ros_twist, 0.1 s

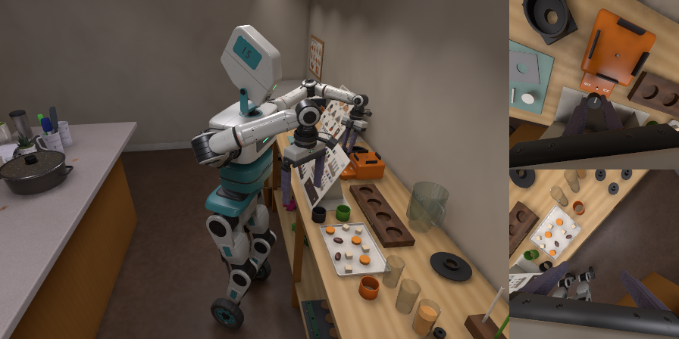R 430 -360 361, 0 0 -100, -42 -91 0, 128. L 429 399 154, -10 -17 -98, 87 -50 0, 32. Base. Camera 667 -1151 932, -39 76 -51, 90 44 -2

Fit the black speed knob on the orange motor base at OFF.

right_twist: {linear: {x: 0.000, y: 0.000, z: 0.000}, angular: {x: 0.00, y: 0.00, z: 0.00}}
right_gripper: {position: 0.128}
left_twist: {linear: {x: 0.005, y: -0.060, z: -0.154}, angular: {x: -0.01, y: -0.01, z: 0.04}}
left_gripper: {position: 0.000}
cmd_vel: {linear: {x: 0.000, y: 0.000}, angular: {z: 0.00}}
